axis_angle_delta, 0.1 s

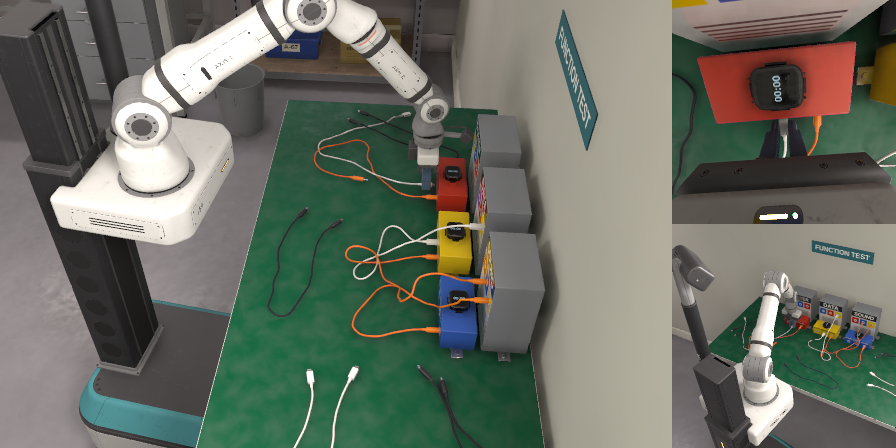R 626 252 29, 4 1 -100, 14 -99 -1, 11. Base. Camera 719 -1058 1090, -17 71 -68, 97 23 0

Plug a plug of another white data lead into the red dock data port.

position: 0.5 0.1 0.0; rotation: -1.00 -0.08 -0.02 0.5; gripper: 0.0
base: 0.0 0.0 0.0
